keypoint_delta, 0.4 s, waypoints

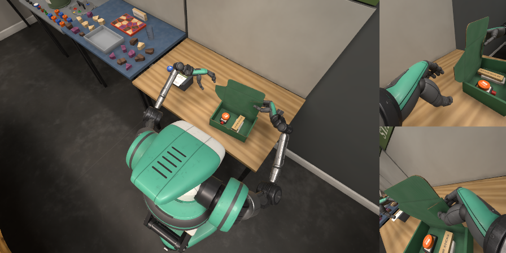R 349 936 650, -77 39 50, 53 -4 85, 2, tips 14 38 123, 21 55 125, 4 55 123, -13 55 121, -29 55 109. L 80 945 822, 43 84 -32, -86 27 -43, 71, tips 15 -5 124, 21 -89 126, 4 -93 125, -12 -91 122, -28 -95 107. Base. Camera 1124, -3 88 48, 100 4 0

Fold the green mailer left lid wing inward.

R501505501501502501496503494t496521491i499486494m501490494r501496498l501499500 L551496542529485486507491506t500500500i500501500m500505500r500502500l501504502 B500500500
